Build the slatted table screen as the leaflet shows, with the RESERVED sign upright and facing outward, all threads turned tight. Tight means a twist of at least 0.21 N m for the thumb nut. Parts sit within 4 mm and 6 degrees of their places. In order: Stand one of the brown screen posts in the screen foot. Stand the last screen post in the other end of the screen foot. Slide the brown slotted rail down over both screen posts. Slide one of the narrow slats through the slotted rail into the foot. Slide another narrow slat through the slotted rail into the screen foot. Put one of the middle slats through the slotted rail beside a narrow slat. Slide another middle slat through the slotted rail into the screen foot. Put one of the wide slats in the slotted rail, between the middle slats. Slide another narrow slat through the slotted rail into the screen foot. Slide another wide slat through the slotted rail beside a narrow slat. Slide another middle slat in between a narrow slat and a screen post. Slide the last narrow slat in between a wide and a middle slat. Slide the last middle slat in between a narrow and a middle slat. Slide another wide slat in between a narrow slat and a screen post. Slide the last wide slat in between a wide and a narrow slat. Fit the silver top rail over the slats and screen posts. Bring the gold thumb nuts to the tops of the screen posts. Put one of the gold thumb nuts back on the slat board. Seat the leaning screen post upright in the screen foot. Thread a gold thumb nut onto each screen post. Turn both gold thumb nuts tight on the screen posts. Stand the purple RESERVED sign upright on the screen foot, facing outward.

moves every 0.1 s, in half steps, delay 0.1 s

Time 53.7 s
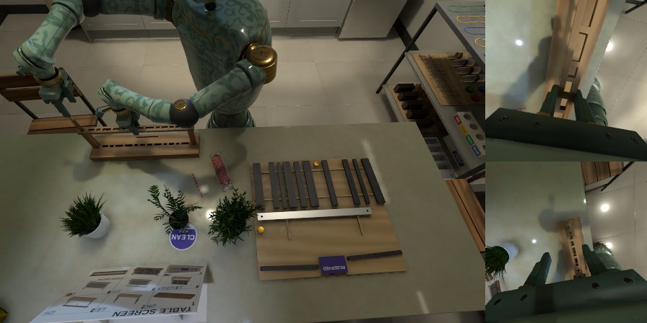C562 R340680398488599500493500600060e361623470 L384718404503600501494500600030e450657377

hold
hold
L500508500
hold
hold
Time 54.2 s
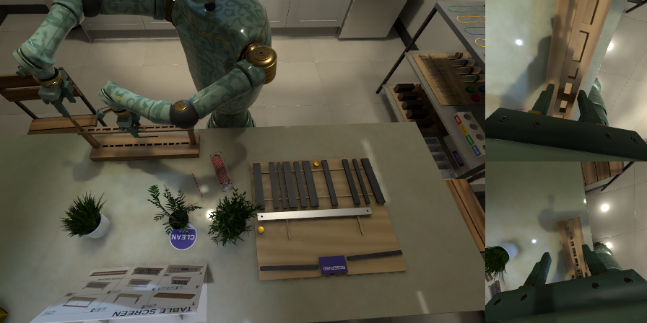C562 R340680398488599500493499600060e361623470 L384719404503600501494500600046e450658377

L502494501
L500488500
L500466500
L500442500
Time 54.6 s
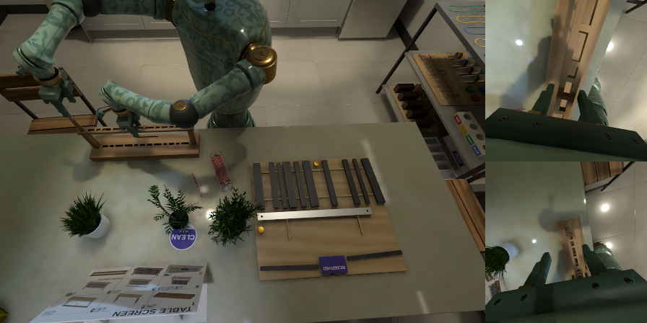C562 R340680398488599500493500600060e361623470 L384718404503600500494500600046e450657377

L500420500
L500404500
L503402497500498500500
L508410488500494500500
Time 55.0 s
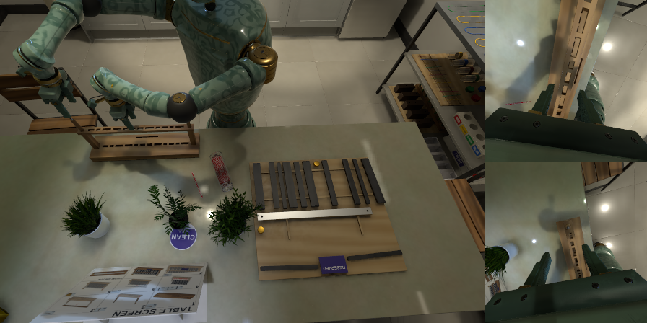C562 R340680398488599500493499600060e361623470 L384702404503600500494500600046e450647376

L521430463500484500500
L537456437498472499481
L552480411498460499500
L562492395498452499500
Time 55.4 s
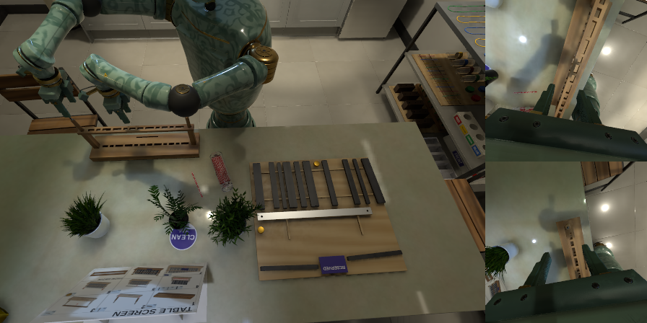C562 R340680398488599500493500600060e361623470 L388687397503600500482500598029e455636371

L570500392500450500500e580496437
L577500397500450500500e586496442
L590500409498448499500e595492447
L600500422498448499500
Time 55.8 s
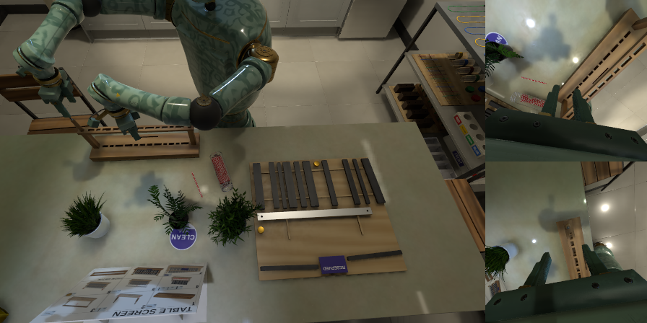C562 R340680398488599500493500600060e361623470 L402686374502600501449500586027e472634358

L609500433498448499500
L615500438498448499500
L614498439498450499500
L615498438498448499500
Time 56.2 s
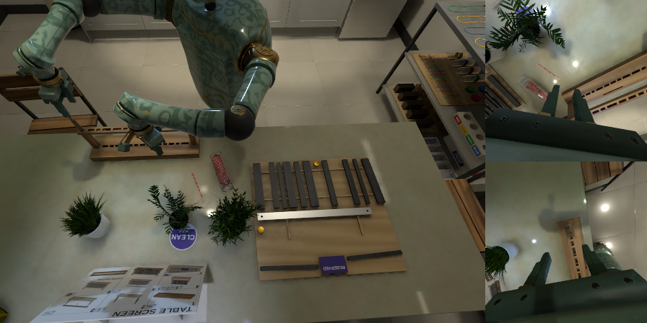C562 R340680398488599500493500600060e361623470 L425686359502600500420501560027e496632349

L614500439498448499500
L617500439498448499500
L618500438498450499500
L618500438498448499500
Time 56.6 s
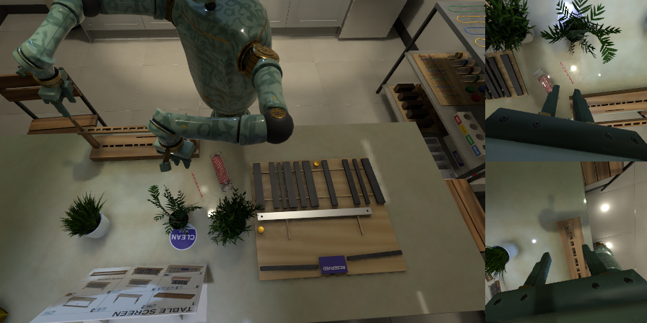C562 R340680398488599500493500600060e361623470 L449686346501600500404501526027e521632348

L615500438500448497500
L615500438500448497500
L615500438497450497500
L615500438497450497500
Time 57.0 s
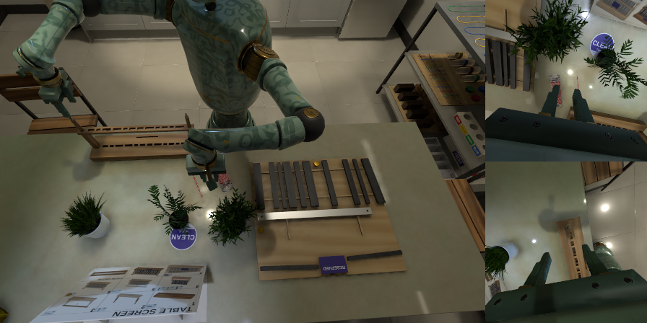C562 R340680398488599500493500600060e361623470 L473686332501600501401501488027e542636353

L615498438498448499500
L617498436498448499500
L618500438498448499500
L615500438497448497500
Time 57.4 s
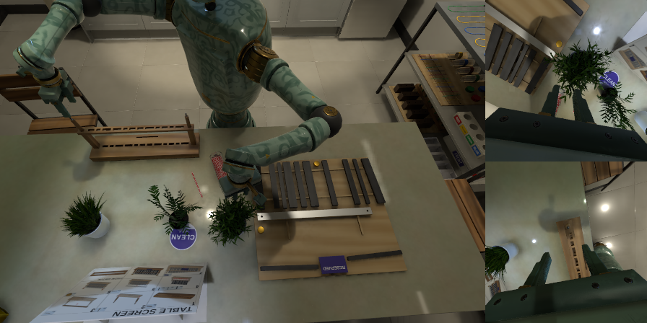C562 R340680398488599500493500600060e361623470 L497686319500600501412501453027e556642360

L617498436498448496500
L617500439500450497500
L612514448498448499500
L606534459497448497500
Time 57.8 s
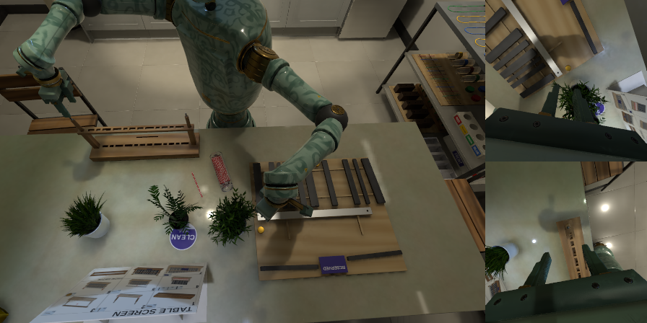C562 R340680398488599500493500600060e361623470 L521686306500600501435501424027e562645364

L595560478497448497500
L586584494497450497500
L581598503497450497500e525526529
L579602506497450497500e519526524
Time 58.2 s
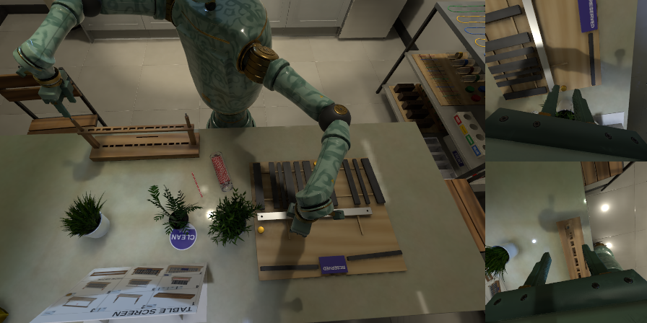C562 R340680398488599500493500600060e361623470 L541699300500600501469501405027e566648368

L579604506498448499500
L577602508497450500500
L576598509497452500500
L573590507498456499500
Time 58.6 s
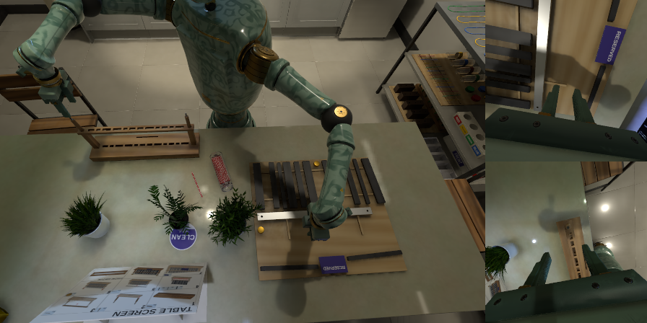C562 R340680398488599500493500600060e361623470 L557721301500600501506501400027e569652371

L556568502497466497500e484492481
L536544501497478497500
L517520501
L506506500498498499500
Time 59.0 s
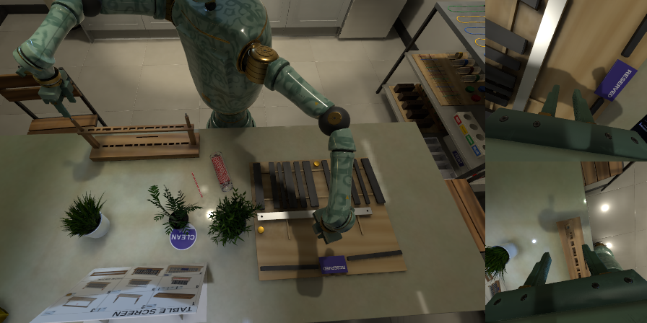C562 R340680398488599500493500600060e361623470 L569736302500600501532501405027e566651368

hold
hold
hold
B498502499
